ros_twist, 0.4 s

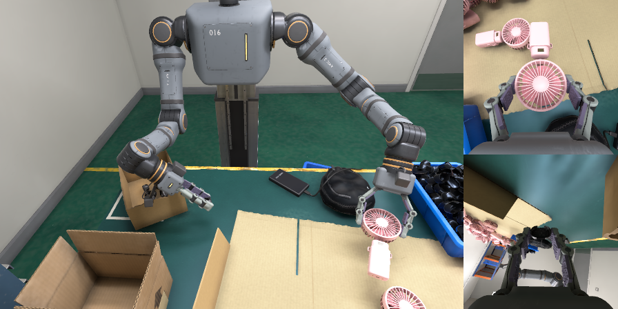R 513 -51 105, -3 70 -71, -90 -33 -29, 39. L 580 406 103, 57 -22 -79, -34 -94 1, 84. Camera 992 96 660, -78 -10 -62, -8 100 -5

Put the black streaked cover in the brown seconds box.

right_twist: {linear: {x: -0.089, y: -0.154, z: 0.131}, angular: {x: -0.24, y: -1.01, z: 0.66}}
right_gripper: {position: 0.029}
left_twist: {linear: {x: 0.000, y: 0.000, z: 0.000}, angular: {x: 0.00, y: 0.00, z: 0.00}}
left_gripper: {position: 0.074}
